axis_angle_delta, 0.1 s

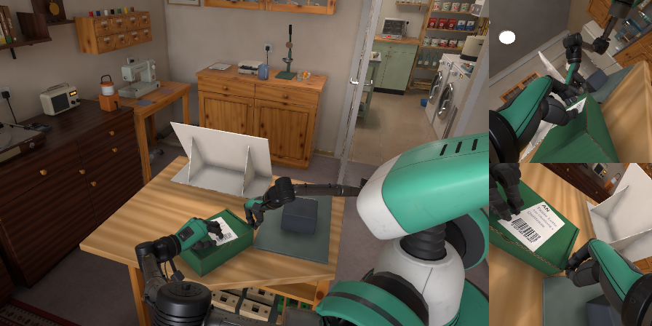R 542 -91 60, 0 0 -100, 100 -5 0, 0, tips 12 42 122, 23 48 125, 4 50 126, -10 41 60, -22 40 55. L 558 65 94, -1 -75 -66, 14 65 -74, 12, tips 15 -33 124, 23 -60 126, 6 -60 126, -10 -40 66, -21 -39 59. Base. Camera -7 564 791, 59 -64 -49, -72 -69 3

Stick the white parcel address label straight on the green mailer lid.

right position: 0.0 0.0 0.0; thumb: 0.0 0.1 0.0; index: 0.0 0.0 0.0; middle: 0.0 -0.2 -0.1; ring: 0.0 0.0 -0.1; little: 0.0 0.0 0.0
left position: 0.0 -0.2 -0.1; gripper: 1.2; thumb: 0.0 0.0 0.1; index: 0.0 0.0 0.0; middle: 0.0 0.0 0.0; ring: 0.0 0.0 0.0; little: 0.0 0.0 0.0
base: 0.0 0.0 0.0
